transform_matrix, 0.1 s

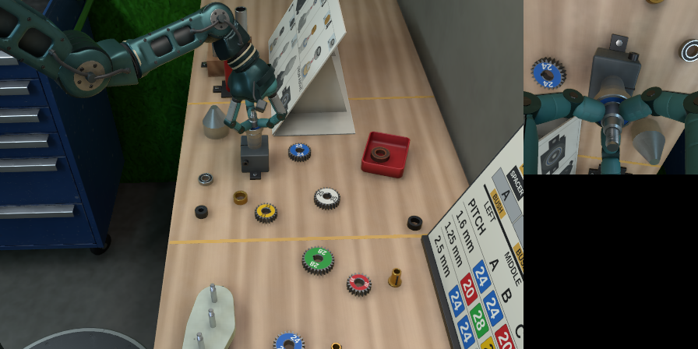R 585 32 100, 1 0 -100, -70 71 -1, 16, tips 0 -15 132, 15 9 131, -14 8 132. Base. Camera 182 -833 858, 32 66 -68, 89 -46 -3
matrix: -0.713 -0.701 0.013 0.585 -0.701 0.713 0.004 0.032 -0.012 -0.006 -1.000 0.100; gripper: 0.016; thumb: 0.000 -0.015 0.132; index: 0.015 0.009 0.131; middle: -0.014 0.008 0.132
base: 0.000 0.000 0.000

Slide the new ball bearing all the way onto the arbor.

matrix: -0.714 -0.700 0.001 0.584 -0.700 0.714 0.006 0.033 -0.005 0.003 -1.000 0.097; gripper: 0.018; thumb: 0.000 -0.016 0.132; index: 0.016 0.009 0.131; middle: -0.015 0.008 0.132
